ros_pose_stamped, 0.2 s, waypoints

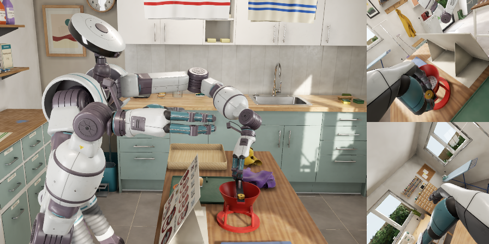R 549 -598 1393, 79 61 -6, 61 -79 3, 119, tips 21 -14 152, 30 130 154, 6 130 155. L 693 26 982, -1 2 -100, 17 99 1, 31, tips 21 -32 153, 33 -84 155, 9 -83 155. Base. Camera 640 -1474 1612, -13 96 -26, 99 13 1
right_pose: {position: {x: 0.5489, y: -0.5984, z: 1.3928}, orientation: {x: -0.686, y: -0.244, z: -0.653, w: 0.212}}
right_gripper: {position: 0.1190}
right_thumb: {thumb_x: 0.0213, thumb_y: -0.0136, thumb_z: 0.1519}
right_index: {index_x: 0.0299, index_y: 0.1296, index_z: 0.1536}
right_middle: {middle_x: 0.0057, middle_y: 0.1302, middle_z: 0.1545}
left_pose: {position: {x: 0.6928, y: 0.0265, z: 0.9822}, orientation: {x: -0.083, y: -0.997, z: -0.008, w: 0.006}}
left_gripper: {position: 0.0308}
left_thumb: {thumb_x: 0.0213, thumb_y: -0.0323, thumb_z: 0.1531}
left_index: {index_x: 0.0334, index_y: -0.0838, index_z: 0.1551}
left_middle: {middle_x: 0.0085, middle_y: -0.0832, middle_z: 0.1551}
base: {forward: 0.0000, left: 0.0000, turn_left: 0.000}

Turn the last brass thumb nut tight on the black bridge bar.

right_pose: {position: {x: 0.5491, y: -0.5990, z: 1.3926}, orientation: {x: -0.686, y: -0.243, z: -0.652, w: 0.212}}
left_pose: {position: {x: 0.6924, y: 0.0253, z: 0.9822}, orientation: {x: 0.096, y: -0.995, z: -0.001, w: 0.005}}
left_gripper: {position: 0.0309}
left_thumb: {thumb_x: 0.0209, thumb_y: -0.0325, thumb_z: 0.1531}
left_index: {index_x: 0.0334, index_y: -0.0836, index_z: 0.1550}
left_middle: {middle_x: 0.0085, middle_y: -0.0833, middle_z: 0.1550}
